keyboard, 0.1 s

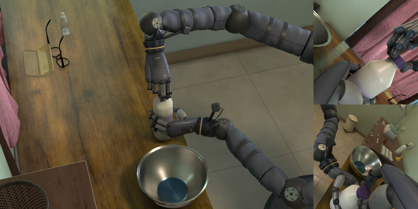R 13 1204 1143, 0 100 0, 19 0 -98, 26, tips 15 26 125, 24 67 125, 6 68 125, -10 41 66, -22 39 59. L 1 1306 1158, -68 0 74, 74 0 68, 40, tips 15 -19 124, 21 -75 125, 4 -73 125, -13 -76 121, -28 -91 109. Camera 1419, 0 74 67, 100 1 0

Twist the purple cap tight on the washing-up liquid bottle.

R> x18 thumb 1 6 -4 index -1 -4 -2 middle 0 -4 -2 L> x15
